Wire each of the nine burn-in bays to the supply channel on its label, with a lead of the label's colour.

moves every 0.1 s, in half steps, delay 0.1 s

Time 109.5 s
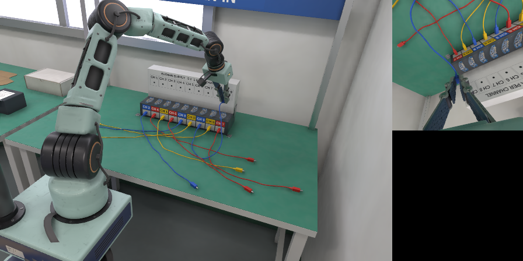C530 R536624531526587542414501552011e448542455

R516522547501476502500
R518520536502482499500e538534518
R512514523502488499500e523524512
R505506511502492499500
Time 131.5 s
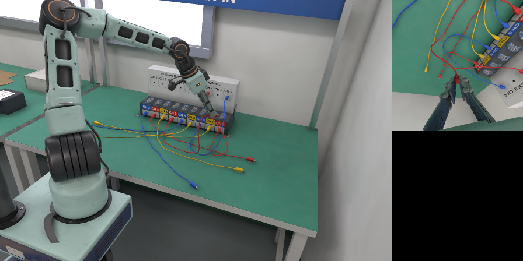C530 R520624505546587520460500592011e414539450

R461496582500462500500
R461498582503462501500e519492498
R462496579503462501500
R461498582502462499500
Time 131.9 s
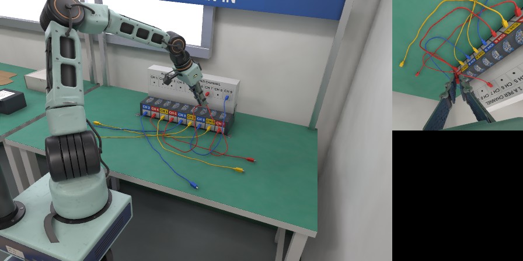C530 R512623523539587532436500577011e418538450

R462498584500462500500
R465498580500464500500
R478504570503466501500
R492510562503470501500
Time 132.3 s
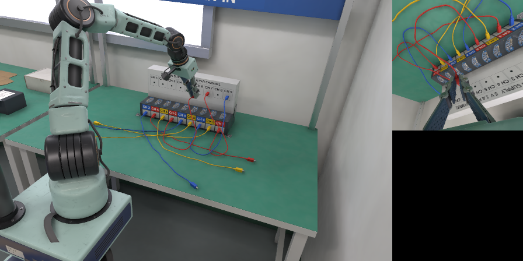C530 R504623540529587540418501557011e425539453

R508516553501472502500
R517520545500474500500
R518516531502482499500
R513512520503488501500
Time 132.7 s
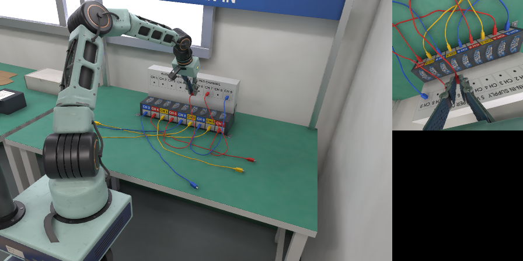C530 R506627552520587545408501539011e435544458

R505506511
R502502504500498500500
hold
hold
